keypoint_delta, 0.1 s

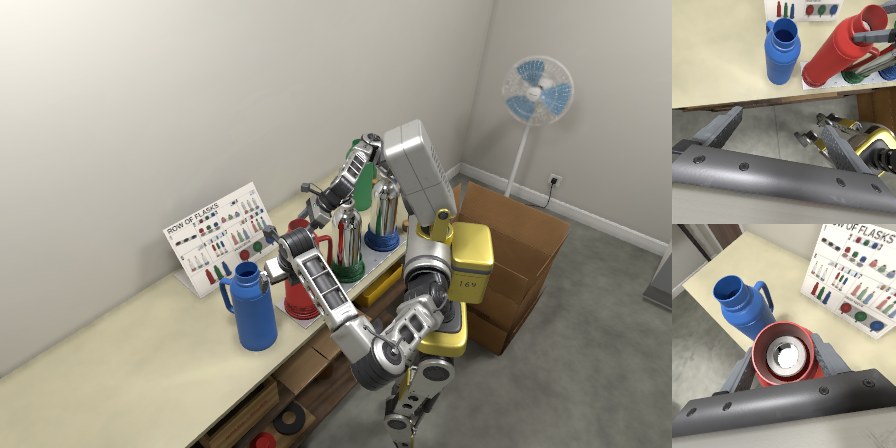R -122 949 1101, -67 73 -12, -18 0 98, 71. L -126 827 769, -21 91 37, 87 0 50, 110. Base. Camera 2106, 0 64 77, 100 0 0

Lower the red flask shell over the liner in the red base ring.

R500511500498500509502500491 L500500500 B500500500
